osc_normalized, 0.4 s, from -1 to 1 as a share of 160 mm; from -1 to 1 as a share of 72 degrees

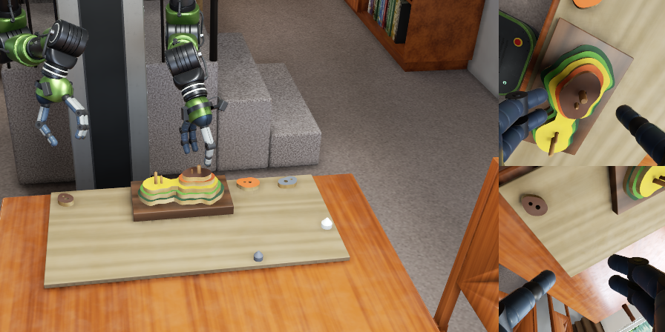R 419 -97 206, 55 20 -81, 19 92 35, 53, tips 0 -35 146, 12 34 147, -12 34 147. L 448 221 152, 9 2 -100, 93 36 9, 69, tips 0 43 145, 12 -42 147, -12 -42 146. Camera 1977 28 1096, -83 17 -54, 18 98 4

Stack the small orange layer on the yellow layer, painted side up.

[0.000, 0.000, 0.000, 0.000, 0.000, 0.000, 0.17, 0.000, 0.000, 0.000, 0.000, 0.000, 0.000, 0.000, 0.000, 0.000, -0.082, 0.248, 0.019, -0.077, -0.113, 0.440, -0.09, 0.000, 0.000, 0.000, 0.000, 0.000, 0.000, 0.000, 0.000, 0.000]
